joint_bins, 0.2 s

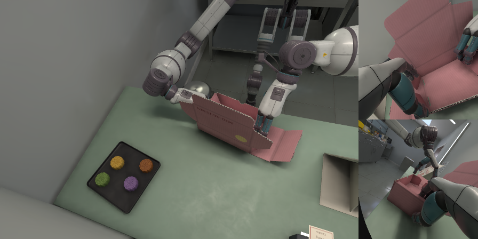R joints 70 36 -15 78 97 -93 -64, 777 -277 921, 3 37 -93, 11 92 37, 27, tips 22 35 154, 30 83 155, 6 81 154. L joints 115 28 -86 101 53 -77 68, 784 -51 973, -2 -1 -100, -99 15 1, 95, tips 21 0 153, 30 -116 155, 6 -116 155. Torso joints 413. Base. Camera 1261 -119 1654, -49 -29 -82, -32 94 -14

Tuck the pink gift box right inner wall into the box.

128 128 128 128 128 128 128 52 128 128 128 128 128 128 128 128 128 128 128 129 129 130 125 129 246 128 134 128 128 123 128 128 122 128 128 128 128 128
